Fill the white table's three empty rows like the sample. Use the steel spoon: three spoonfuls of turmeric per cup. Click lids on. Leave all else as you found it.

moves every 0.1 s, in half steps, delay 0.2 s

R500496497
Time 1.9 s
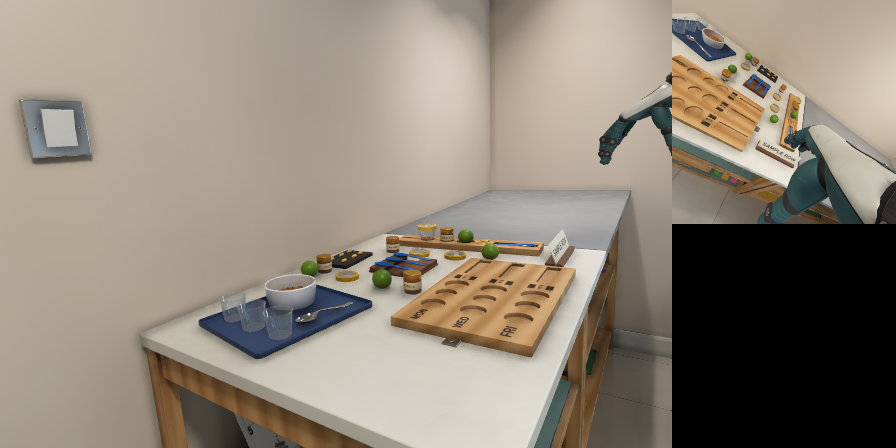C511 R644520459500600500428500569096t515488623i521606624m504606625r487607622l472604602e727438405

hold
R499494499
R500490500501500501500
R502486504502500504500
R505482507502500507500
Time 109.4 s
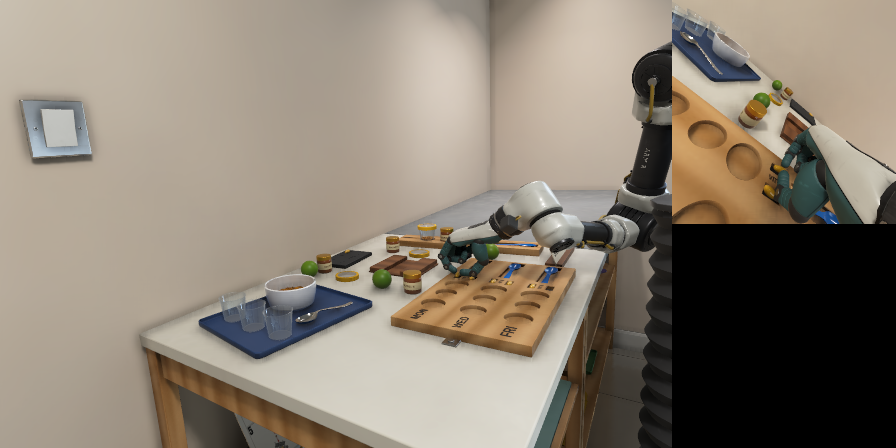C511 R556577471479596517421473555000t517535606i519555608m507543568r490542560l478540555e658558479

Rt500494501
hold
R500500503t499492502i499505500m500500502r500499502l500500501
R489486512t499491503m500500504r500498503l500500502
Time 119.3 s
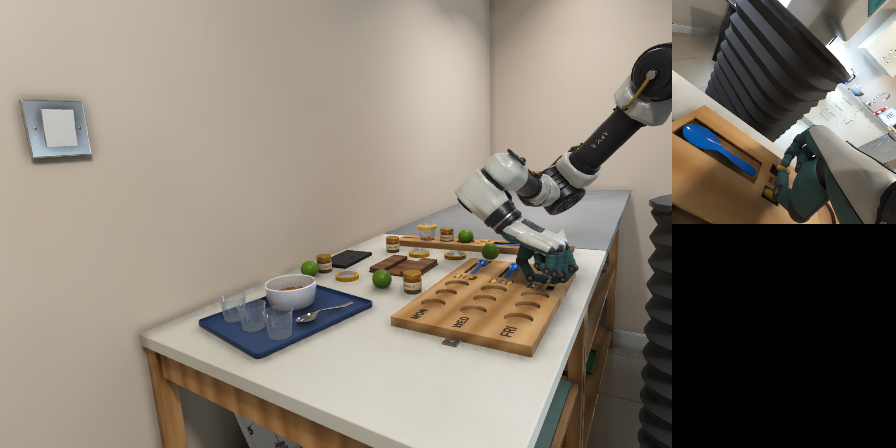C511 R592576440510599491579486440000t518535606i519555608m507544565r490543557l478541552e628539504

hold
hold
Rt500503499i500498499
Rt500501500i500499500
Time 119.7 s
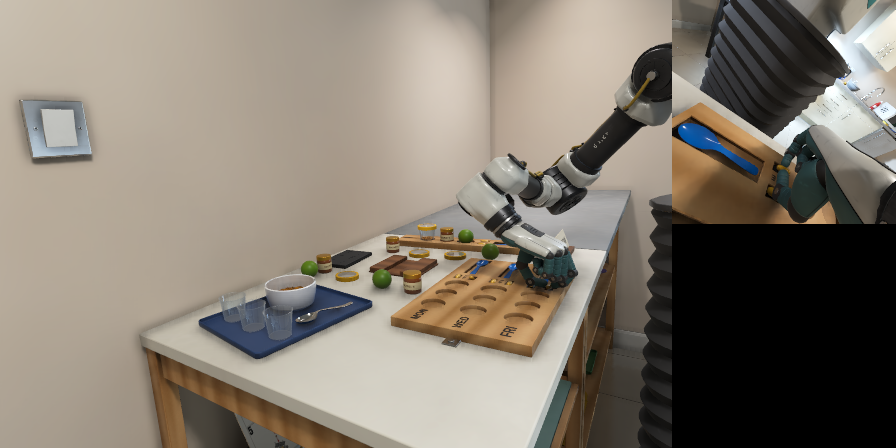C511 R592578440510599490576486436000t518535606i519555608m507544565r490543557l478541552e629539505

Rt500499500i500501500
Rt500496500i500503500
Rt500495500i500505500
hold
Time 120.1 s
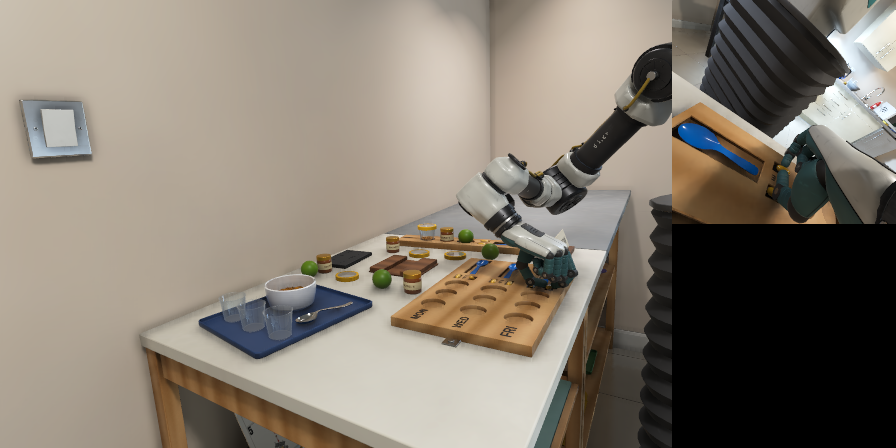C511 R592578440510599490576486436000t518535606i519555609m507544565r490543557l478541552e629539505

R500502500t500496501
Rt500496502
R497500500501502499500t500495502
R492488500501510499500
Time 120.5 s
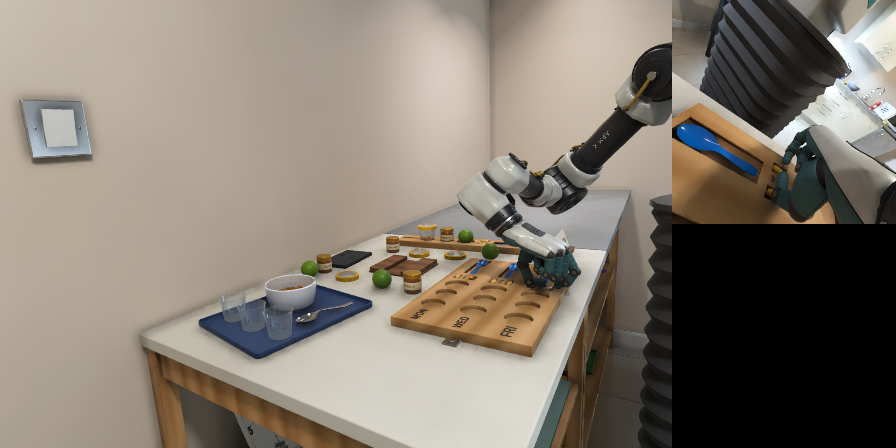C511 R592578440509599490576486436005t518533604i519560609m507544565r490543557l478541552e629539505

R483476498501520499500t499501502i500494499m499499510r500498509l501498508
R474474498503530500500
R467482497503536500500t500504500i501494499m500500508r500498507
R465488497504540501500t500504500i500495500l500500502
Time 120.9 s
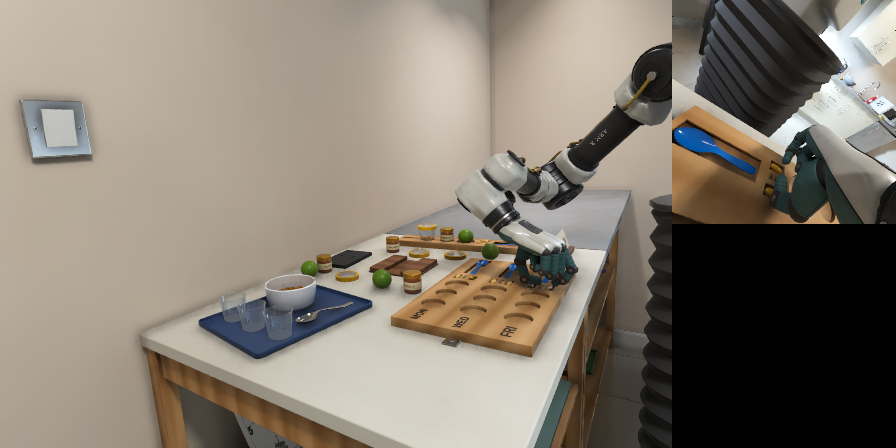C511 R590576440509599491571487431007t518529606i519559609m506544567r490542559l479540553e627535508

R465492497504540501500t500504500i500496500
R465494497504540501500t500504500
R462496497504540501500t500504500
R462496497504540501500t500504500
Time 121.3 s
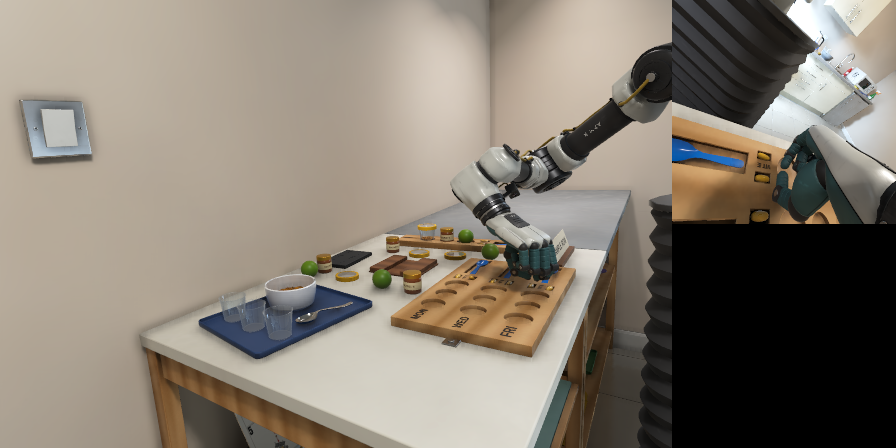C511 R583573440506599492551490414000t517535607i519552608m507543574r490540566l479539560e625526514

R465498497504540501500t500504500
R465498497504540501500t500505499
R465498497504540501500t500502498i500498498
R463498499506540503500t501502498i501497498m500500497r500501498l500501498
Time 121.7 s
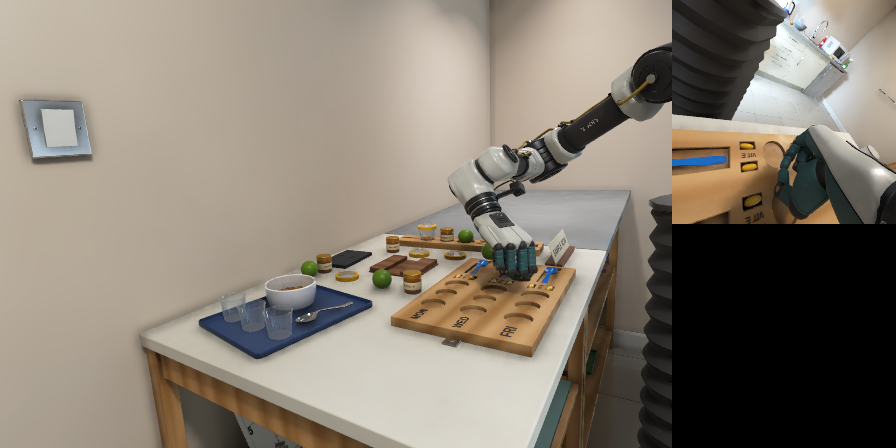C511 R575573440504600493524492403000t517539607i519552608m507543574r490540566l479539560e624520518

R465498500506540503500r500500497l500500497
R466498501504542501500m500500497
R466498501503542500500t500502499m500500497r500500497l500500498
R468498503503540500500m500500497l500501498
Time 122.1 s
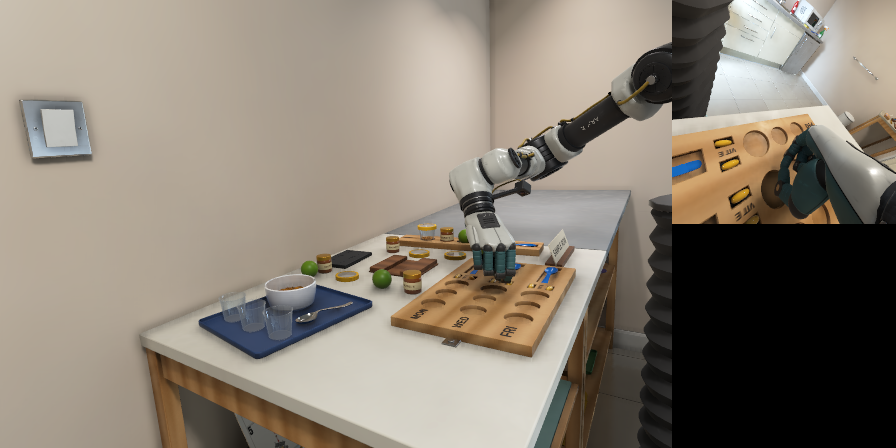C511 R567573441502600496493496400000t518540606i520551608m507544572r490540564l479539558e626520519

R469498504503540503500
R469498507503540503500r500501499
R471498508503540500500
R471498511503542500500
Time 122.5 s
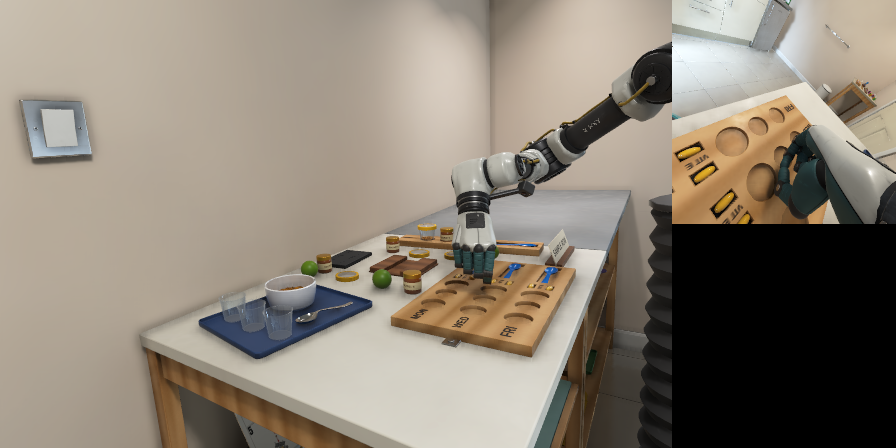C511 R561573442501600498468498405000t518540606i520551608m507544569r490540561l478540555e627522518

R474498511503542500500
R475498512501540501500t500501499
R474498514501540501500
R475498515503540500500
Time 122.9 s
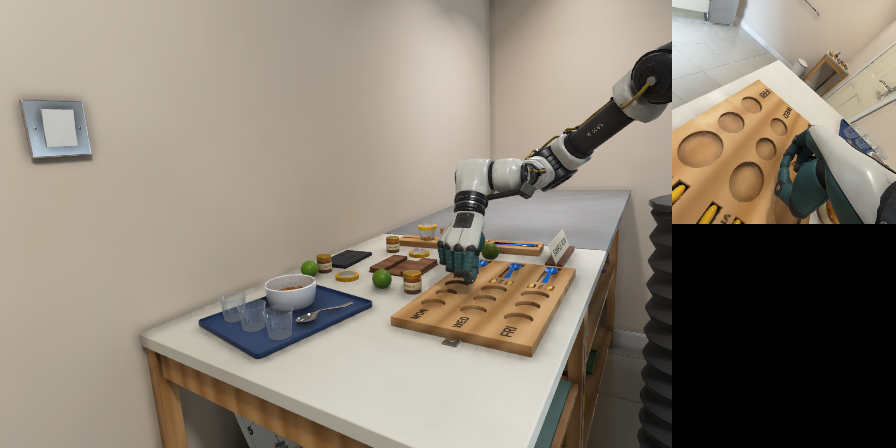C511 R555573445500600499442499419000t517540606i520551608m507544569r490541561l478540555e630527515

R477496516503542500500
R478496518501540501500
R479498519501540501500
R481498521500540500500
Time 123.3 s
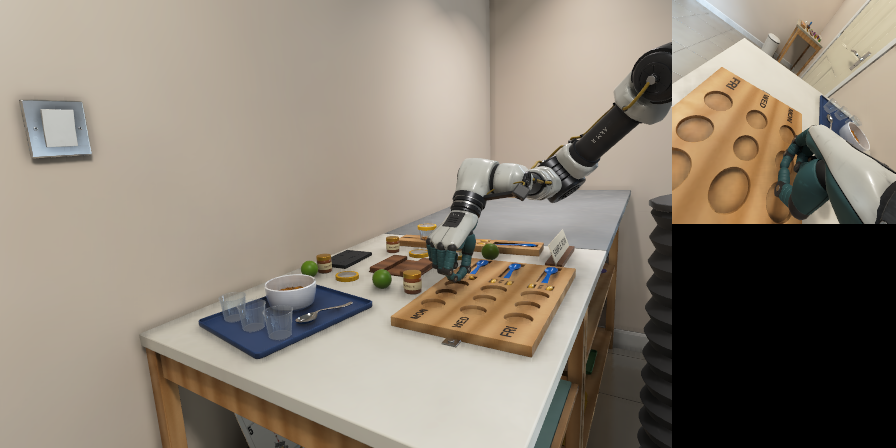C511 R550573448500600500421500439000t517539606i520551608m507544569r490541561l478540555e632533511

R485498519500540500500
R488498519501540501500
R491498519501540501500
R495498520500540500500
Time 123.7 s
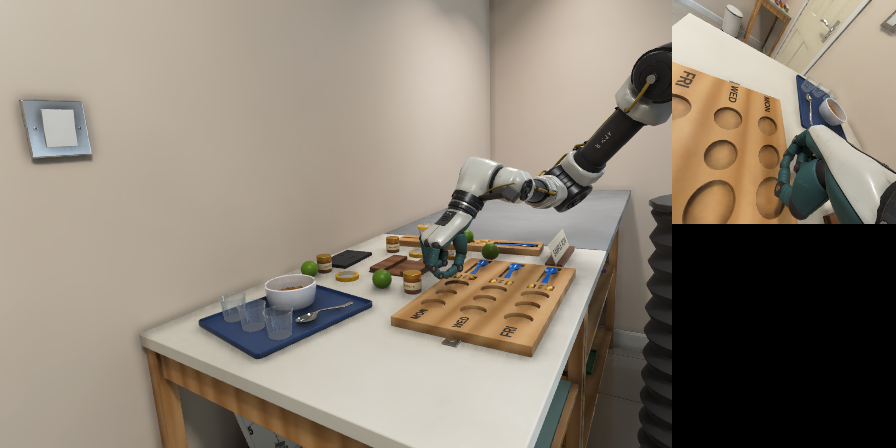C511 R546573453500600499407500464000t517539606i520551608m507544569r490541561l478540555e634539506

R498498520500542500500
R505498521500540500500
R512496519503540500500
R522496520503540500500
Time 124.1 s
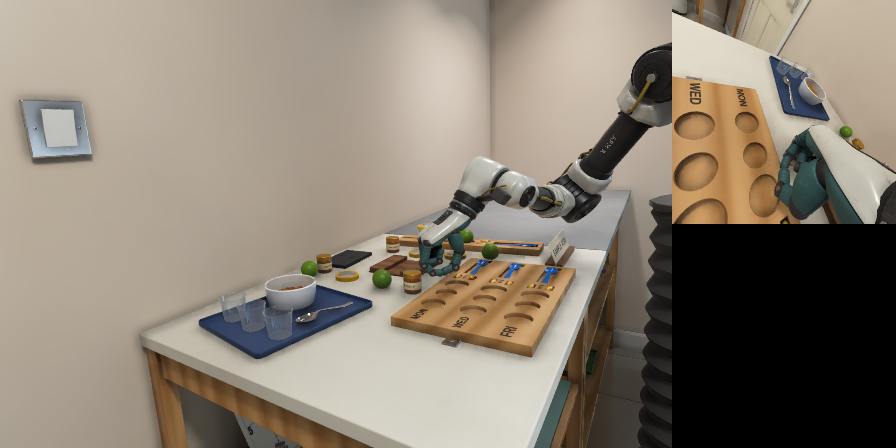C511 R544573457500600499400500492000t517539606i520551608m507544569r490541561l478540555e636545500

R529498519500542500500
R538498521500542500500
R545498522501540499500
R550498519501540499500
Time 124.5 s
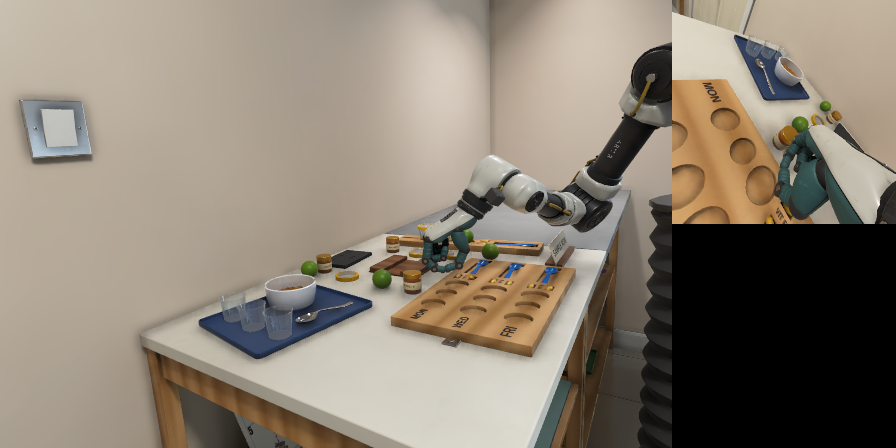C511 R548573462500600499402500521000t517539606i520551608m507544569r490541561l478540555e639549495

R554498515501540499500
R560498509500536500500
R562498503500532500500
R541498500501520499500
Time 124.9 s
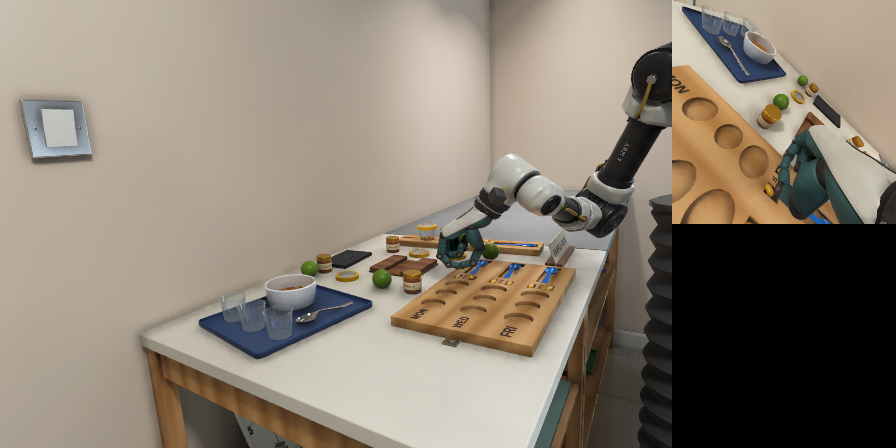C511 R558573466500600500412500548000t517539606i520551608m507544569r490541561l478540555e646552491

hold
R501498499
hold
R500498497
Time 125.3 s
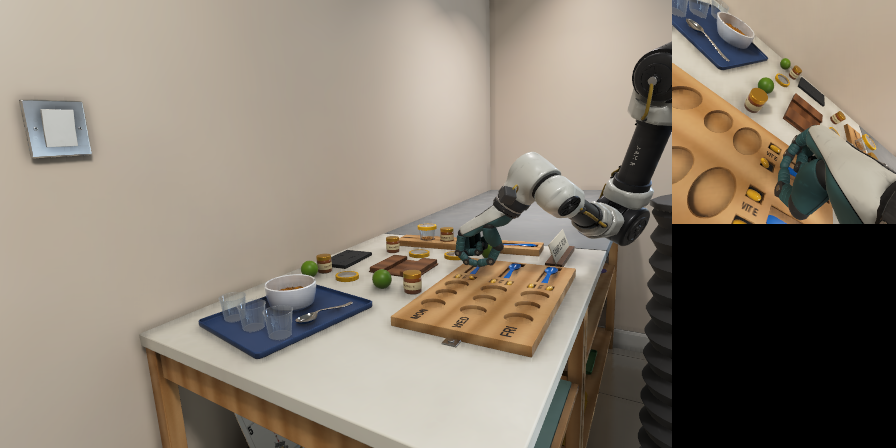C511 R566573467500600500421500561000t517539606i520551608m507544569r490541561l478540555e652556485

R495500490
R488506478
R480510468
R476510464
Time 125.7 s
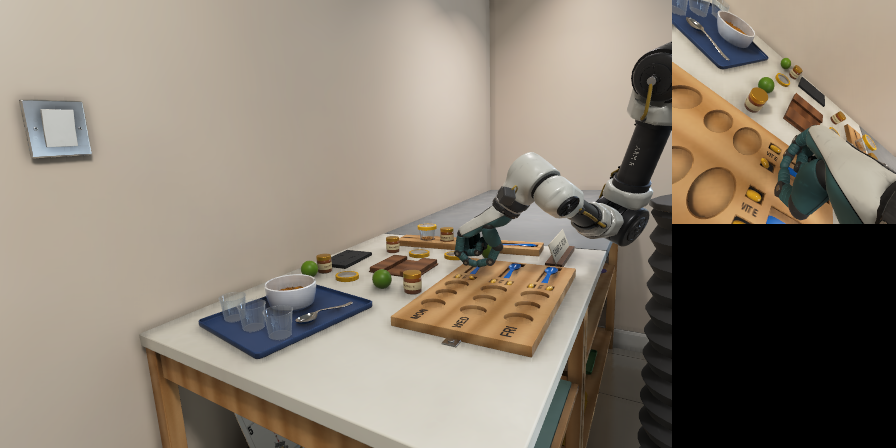C511 R566573467500600500421500561000t517539606i520551608m507544569r490541561l478540555e652556484

R479512470
R485516478
R494514489
R501510499
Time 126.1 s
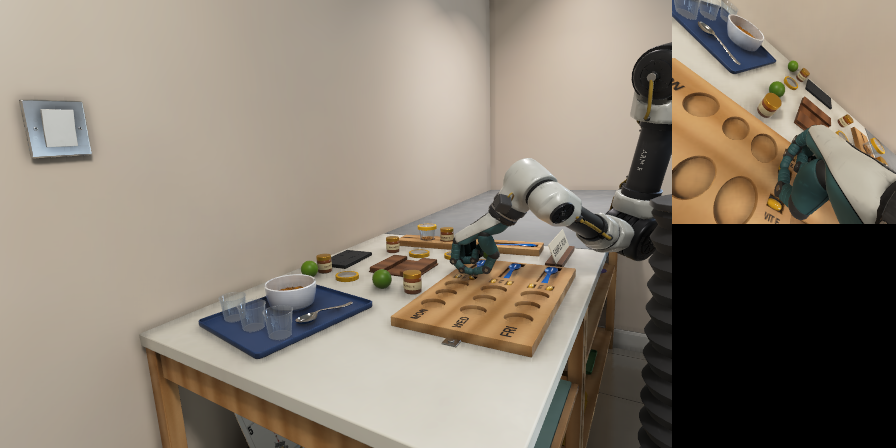C511 R562576460500600500421500561000t517539606i520551608m507544569r490541561l478540555e650561470

R506504505
R509500508
R509498508i500499499
R509498508
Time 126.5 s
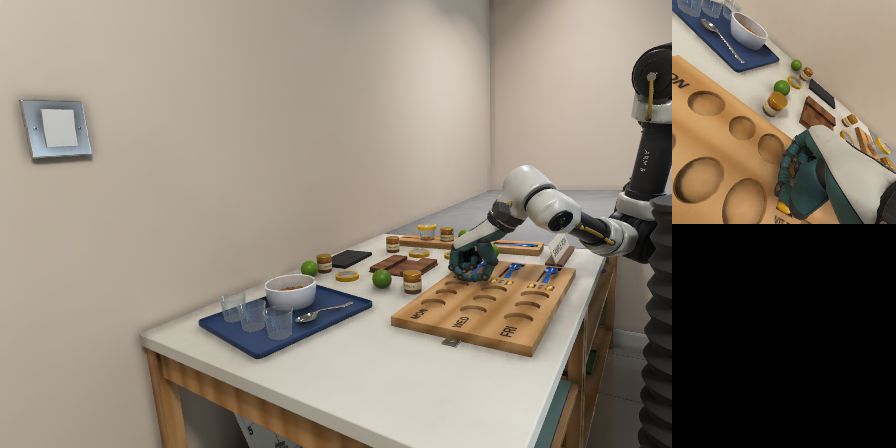C511 R561578460500600500421500561000t517539606i520551607m507544569r490541561l478540555e651562469

R509492508
R507480507
R510472512
R518470522
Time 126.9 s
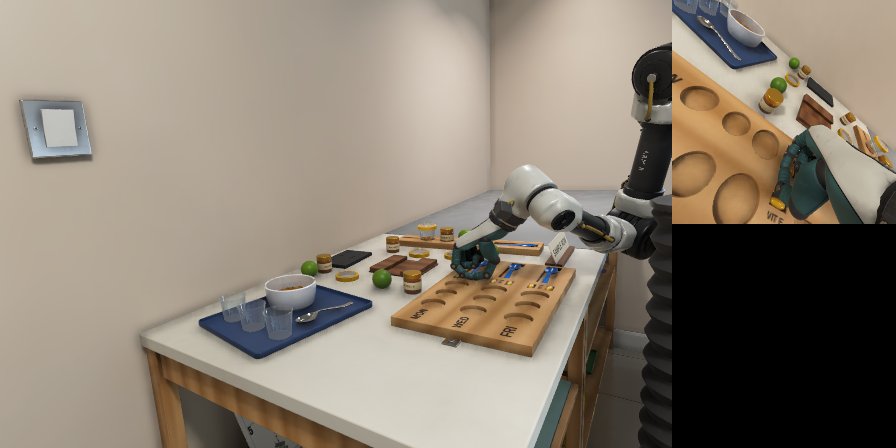C511 R563578462500600500421500561000t517539606i520551607m507544569r490541561l478540555e652560473

R519478523
R512488514
hold
hold
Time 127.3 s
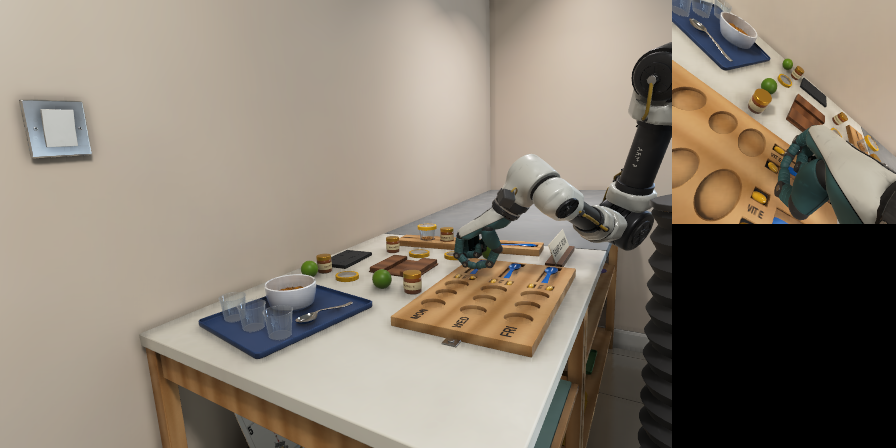C511 R566573466500600500420500561000t517539606i520551607m507544569r490541561l478540555e652557483

hold
hold
R494468497501496501500
R484440499501492501500
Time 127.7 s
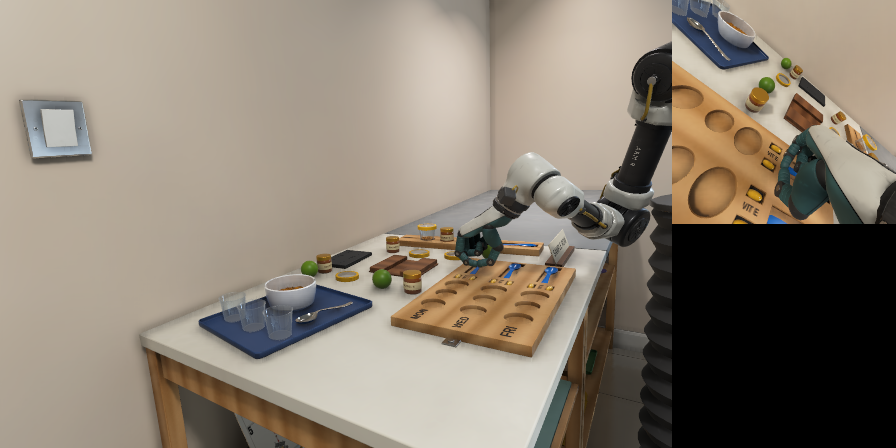C511 R566573467500600500421500561000t517539606i520551607m507544569r490541561l478540555e652556485

R459428500500484500500t500498500i499503500m500500501r500500501l501500501
R435434502500474500500t500493502i499510501m500500502r500499503l501499502
R417448505500466500500t500490501i498513501m500501504r500499505l500499504
R408468505500462500500t500491500i498511500r500499503l500499503
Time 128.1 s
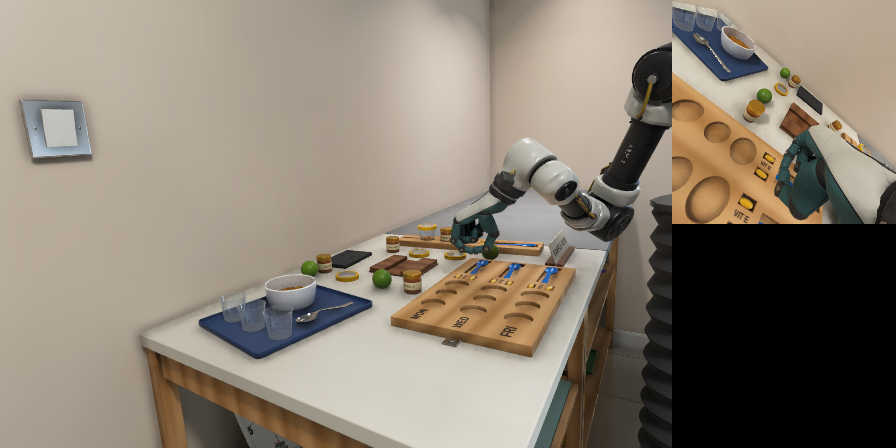C511 R563564467500600500417500556000t517539606i519552607m507544569r490541561l479540555e644552492

R407484503499462499500i499506500m500500502r499500502
R414492502499460501500m500500502l500500501
R426496500499460501500t501500500r500500501
R441498502499460501500t500501500m500500501
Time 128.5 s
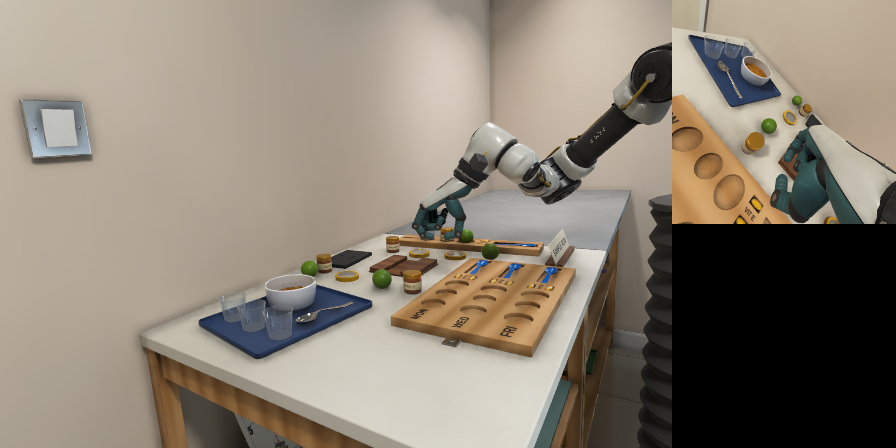C511 R545557469501600500406500534011t517529606i517565608m507544572r490540565l479539559e627532511

R453498503499460501500
R463500504500460503500i500499500
R470500503500458503500
R475498501499460501500
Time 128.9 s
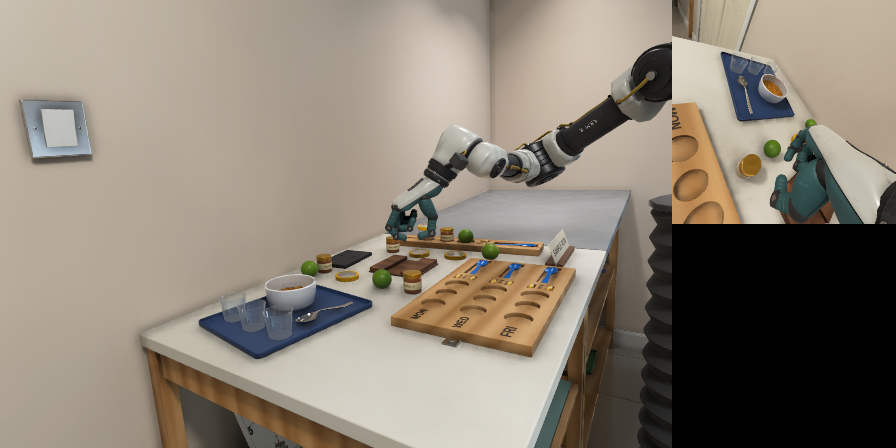C511 R532557470501600500400501506011t517529606i517566608m507544574r490540566l479539560e622521516

R479496502500460500500
R483498503500460500500
R487498502499460501500
R490498502499460501500
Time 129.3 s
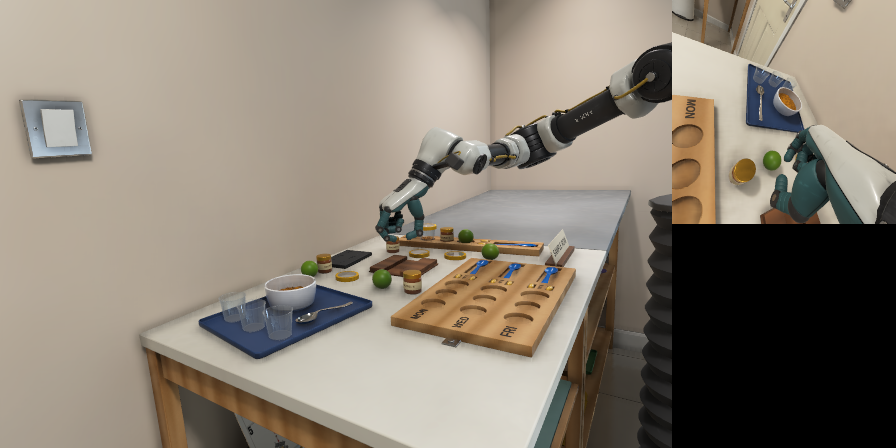C511 R527557471500600500403500477010t517529606i517565608m507544574r490540566l479539560e619511520

R494498503500460500500
R494496503500460500500
R496496504500460500500
R499496504500460500500
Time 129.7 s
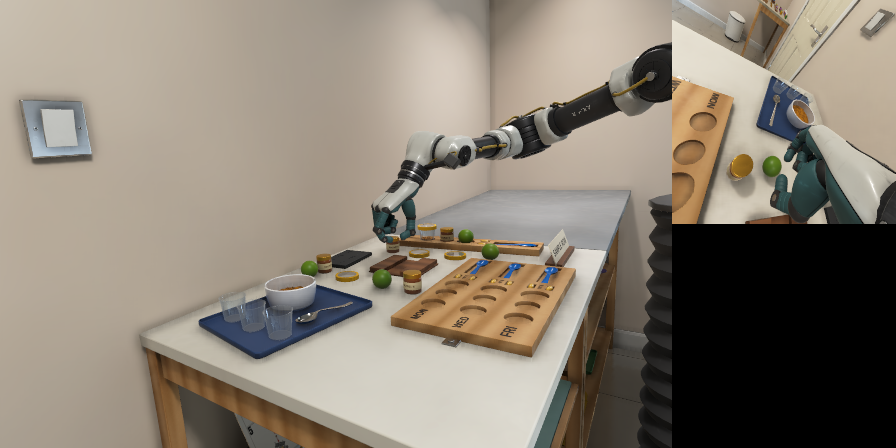C511 R524557472500600500415500448010t517529606i517565608m507544574r490540566l479539560e616506521

R502496507500460500500
R502496507501460501500
R503498511501460501500
R506498511500458500500
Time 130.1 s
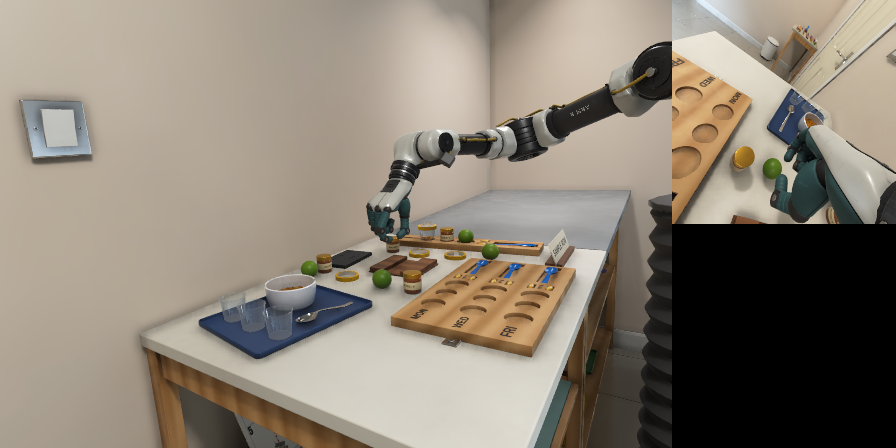C511 R524557474500600500430500428010t517529606i517565608m507544574r490540566l479539560e615508519

R508496515500460500500
R510496515500460500500
R514496521500460500500
R518498525500460500500
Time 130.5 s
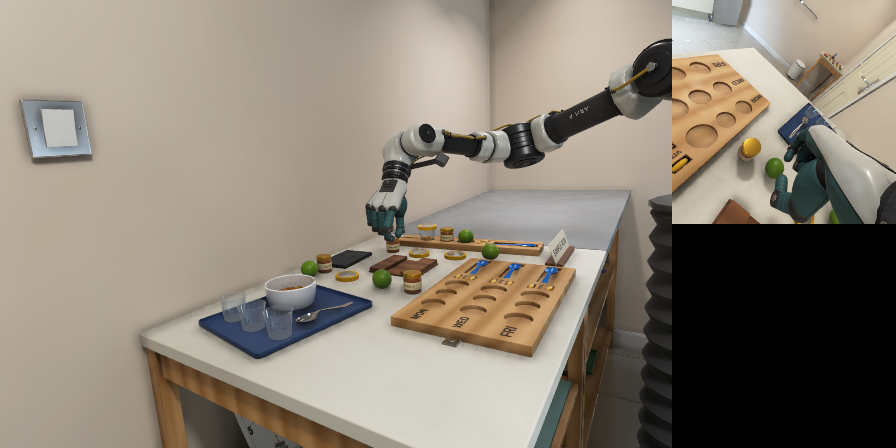C511 R524557476500600500453500412010t517529606i517565608m507544574r490540566l479539560e611511516

R524496530501460501500
R530496536503460500500
R533496538501460499500
R536500541500460500500
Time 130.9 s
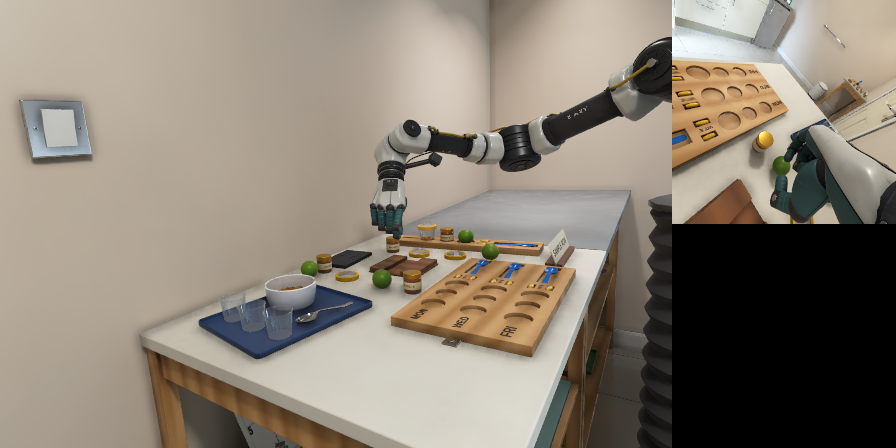C511 R527557481500600499480499402010t517529606i517565608m507544574r490540566l479539560e608512514

R534508540500462500500
R530516536500468500500
R521514522500478500500
R512504508
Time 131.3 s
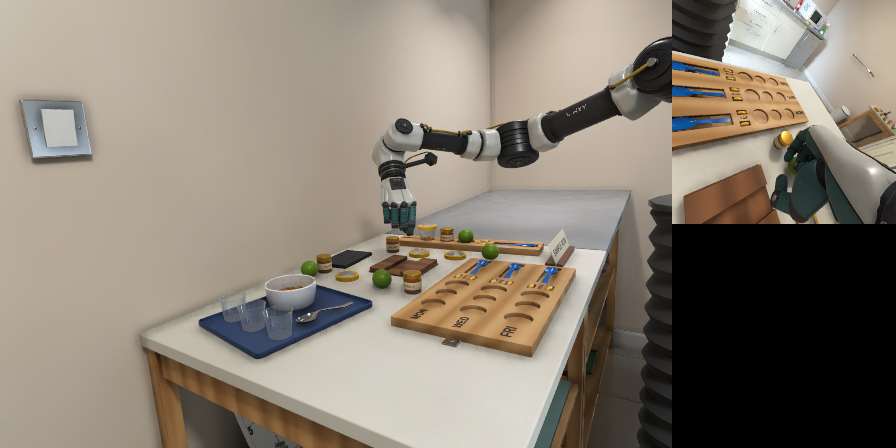C511 R534558490499600500508500400010t517529606i517565608m507544574r490540566l479539560e608510514

hold
hold
hold
hold
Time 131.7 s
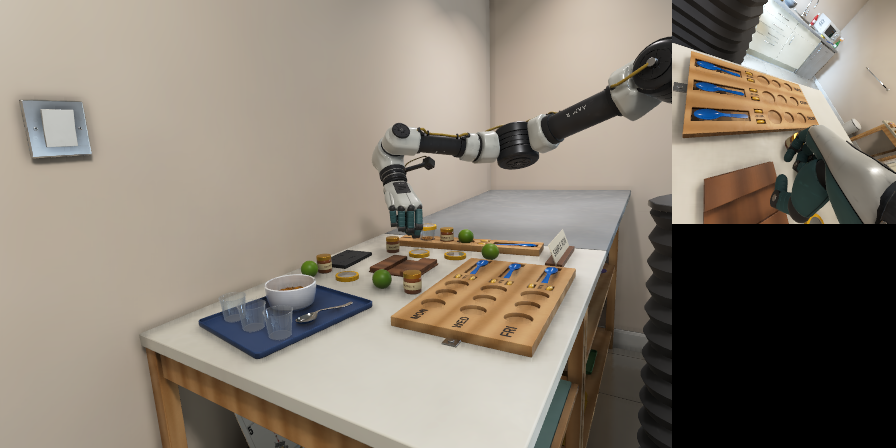C511 R536560493499600500517500402010t517529606i517565608m507544574r490540566l479539560e608511514

hold
R504496498
hold
hold
R503496500
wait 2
B501501501
B507503503
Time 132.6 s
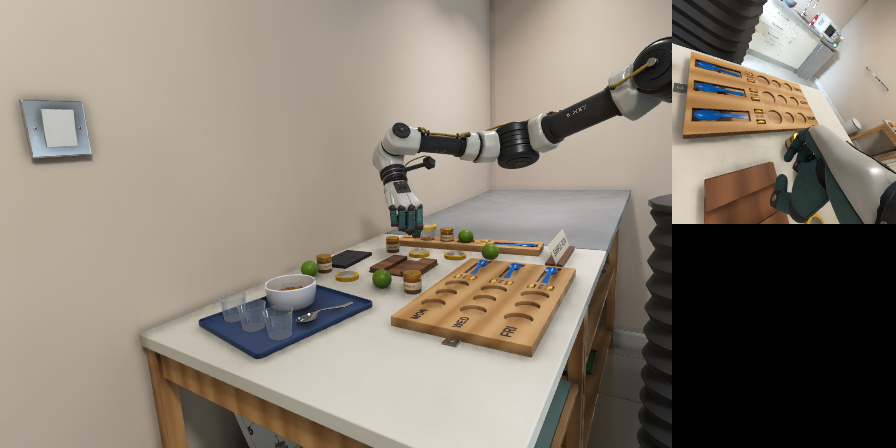C511 R536560493500600500517500402010t517529606i517565608m507544574r490540566l479539560e608511514

B515507506
R500498494501500499500 B524511510
B532516514
B539519517
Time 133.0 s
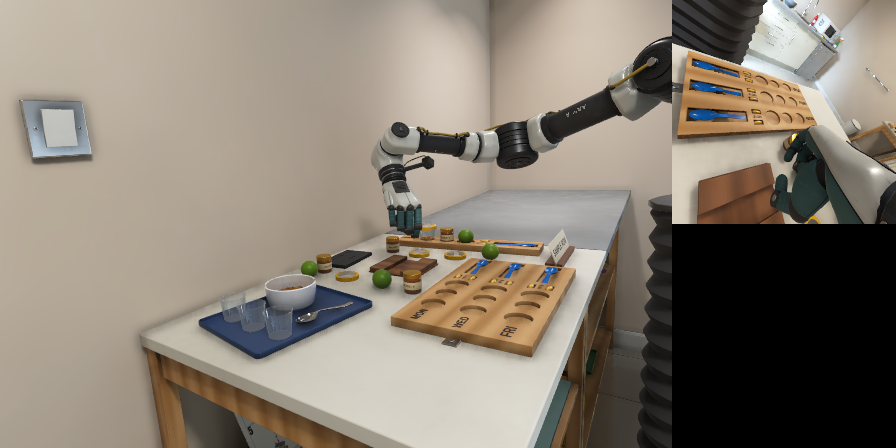C511 R534560490499600499518499402010t517529606i517565608m507544574r490540566l479539560e605510511

B544522520
B547524522
B549524522
B549524522
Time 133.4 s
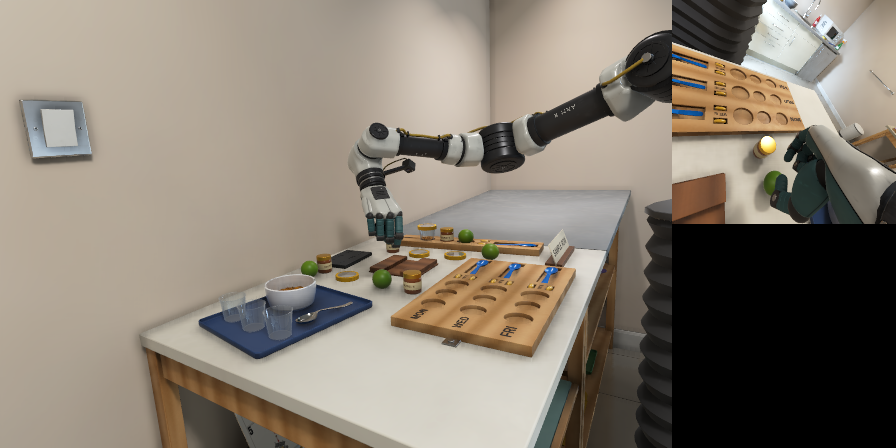C511 R519560470500600500523500403010t517529606i517565608m507544574r490540566l479539560e589511495

B548524522
B544522520
B539519517
B533516514
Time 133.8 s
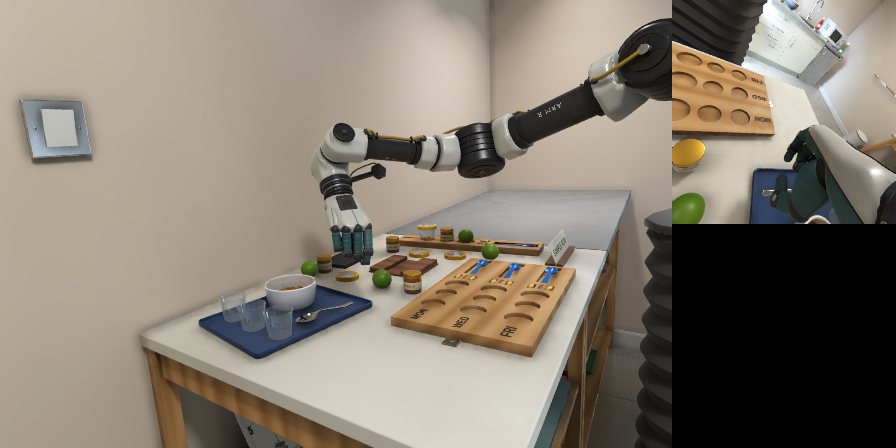C511 R501560442500600500529500404010t517529606i517565608m507544574r490540566l479539560e569511472

B526513512
B517508508
B508503504
hold
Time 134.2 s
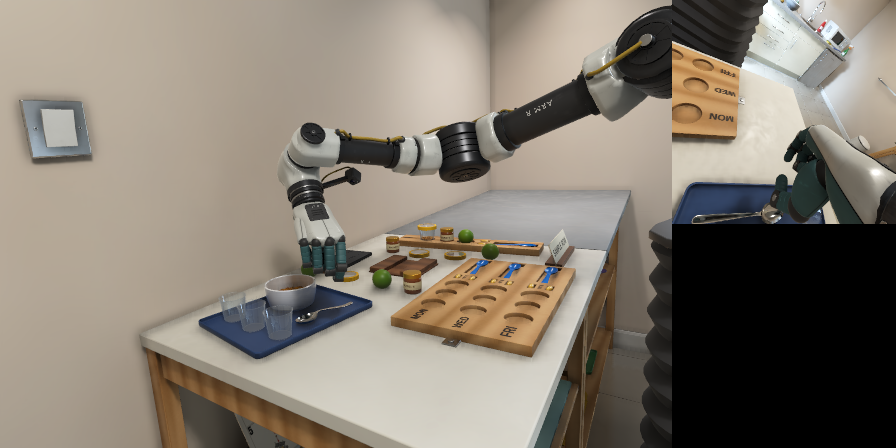C511 R489560423500600500533500406010t517529606i517565608m507544574r490540566l479539560e556510455

hold
hold
hold
hold
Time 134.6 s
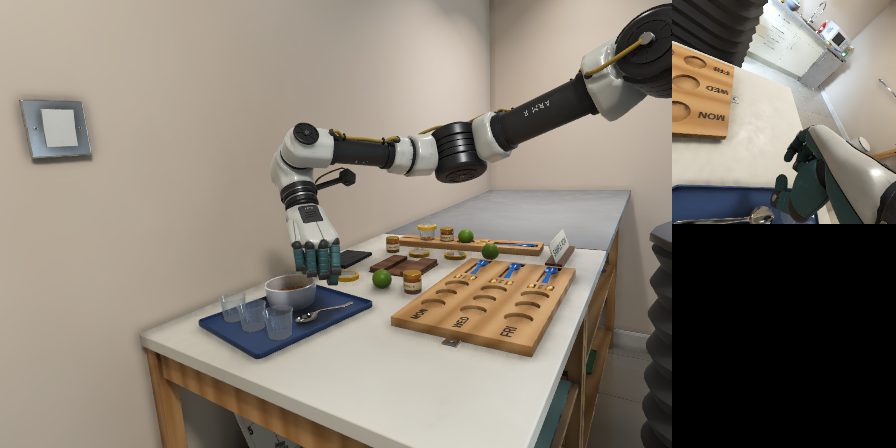C511 R487560421500600500534500406010t517529606i517565608m507544574r490540566l479539560e554510453

hold
hold
hold
R506498520497490506500
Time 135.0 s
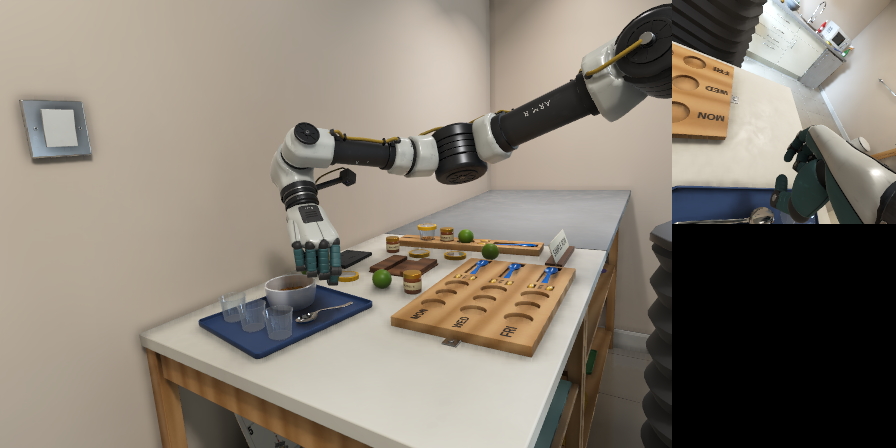C511 R487560420500600500534500406010t517529606i517565608m507544574r490540566l479539560e554511453

R507498539493480510500
R509502555492472514500
R511506556491470516500
R511514556491470516500
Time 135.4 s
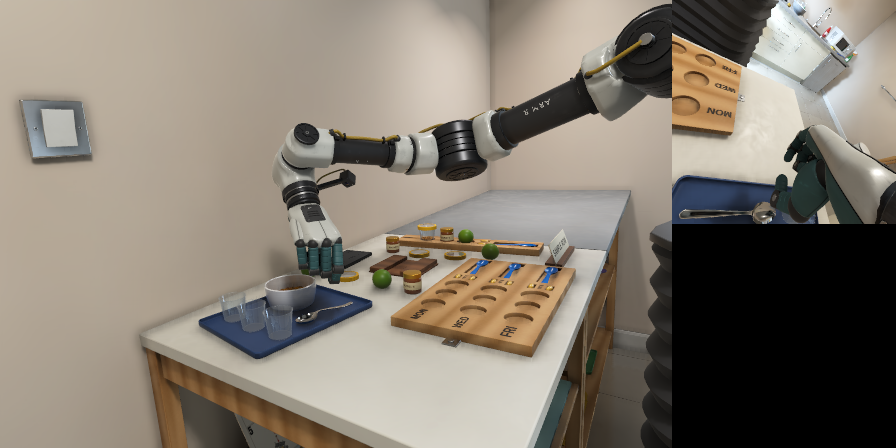C511 R488560424497600498540499408010t517529606i517565608m507544574r490540566l479539560e555509454

R509524555491472516500
R508544553492472514500
R507558548493474513500
R507562528495482509500
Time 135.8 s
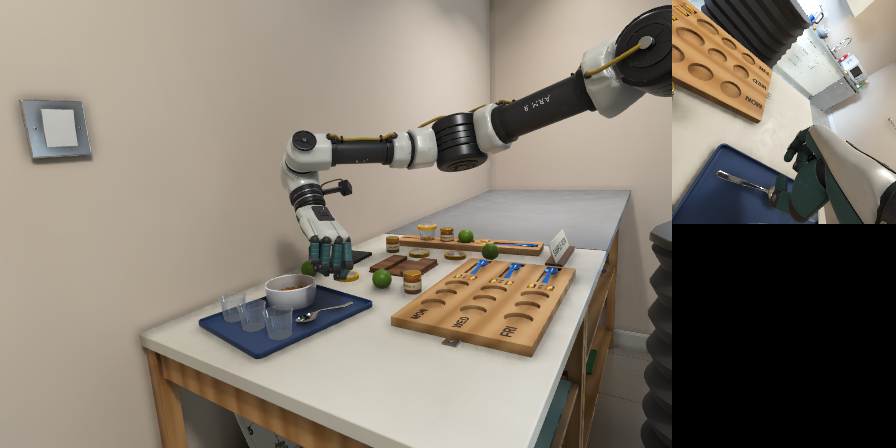C511 R489564435487599489558499419010t517529606i517565608m507544574r490540566l479539560e556506457

R506556514
R506532503
R504510498
hold
